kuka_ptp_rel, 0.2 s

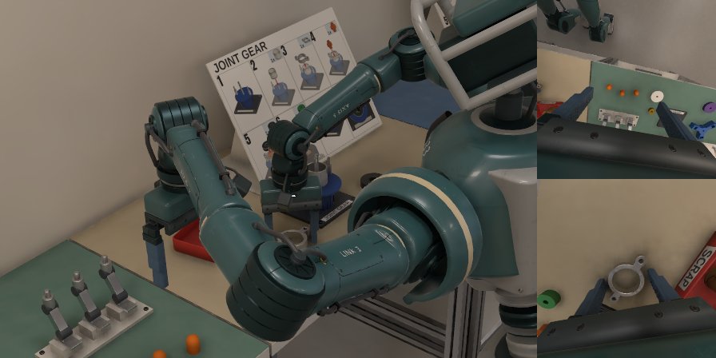R joints 97 11 -110 91 -83 71 -59, 439 1 15, 0 0 -100, 70 72 0, 72. L joints 23 109 1 120 119 -102 29, 291 395 252, 0 0 -100, 0 100 0, 110. Torso joints 362. Base. Camera -476 1090 964, 58 -65 -50, -76 -65 -4

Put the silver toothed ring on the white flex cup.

R: PTP_REL {A1 -0.03, A2 -0.02, A3 -0.01, A4 -0.05, A5 0.00, A6 0.00, A7 -0.02}
R: GRIP(33.9)
